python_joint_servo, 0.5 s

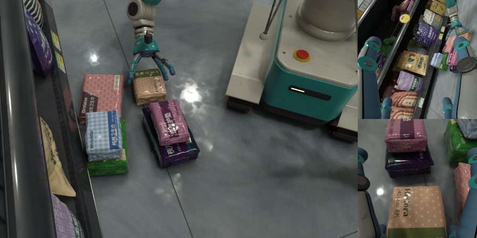R joints 4 27 5 44 138 -51 -4, 270 -455 82, 71 40 -59, -1 -82 -57, 126, tips 0 -87 114, 87 0 114, 0 87 114, -86 0 114. L joints 62 61 -75 103 2 36 117, 421 72 417, -5 -100 -7, -96 6 -28, 126, tips 0 73 123, 73 0 123, 0 -73 123, -73 0 123. Torso joints 17. Camera 937 -217 835, -59 -12 -80, -29 95 8
right.servo_j([0.063, 0.475, 0.079, 0.764, 2.402, -0.893, -0.072])
right.gripper.move(0.126)
right.move_thumb(0.000, -0.087, 0.114)
right.move_index(0.087, 0.000, 0.114)
right.move_middle(0.000, 0.087, 0.114)
right.move_ring(-0.086, 0.000, 0.114)
left.servo_j([1.076, 1.058, -1.314, 1.800, 0.030, 0.623, 2.045])
left.gripper.move(0.126)
left.move_thumb(0.000, 0.073, 0.123)
left.move_index(0.073, 0.000, 0.123)
left.move_middle(0.000, -0.073, 0.123)
left.move_ring(-0.073, 0.000, 0.123)
torso.move(0.017)

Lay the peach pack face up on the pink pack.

right.servo_j([0.071, 0.473, 0.080, 0.750, 2.400, -0.895, -0.077])
right.move_thumb(0.000, -0.080, 0.119)
right.move_index(0.078, 0.000, 0.120)
right.move_middle(0.000, 0.079, 0.119)
right.move_ring(-0.079, 0.000, 0.119)
